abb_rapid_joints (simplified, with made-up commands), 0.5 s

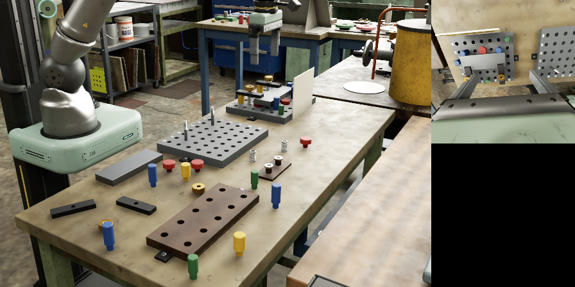R joints -26 28 24 83 -12 71 51, 449 373 177, 0 0 -100, 0 -100 0, 110. Torso joints 462. Base. Camera 1055 -786 483, -51 76 -40, 83 55 -2
MoveAbsJ [-25.7,27.9,24.0,83.4,-11.6,71.2,51.0], v10, fine, tool0;
g_MoveTo 110.0;
Set_torso [462.1];
Set_base [0.0,0.0,0.0];

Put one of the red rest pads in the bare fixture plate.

MoveAbsJ [-25.8,28.0,24.0,83.3,-11.7,71.2,51.0], v300, fine, tool0;
Set_base [0.0,-110.8,0.0];
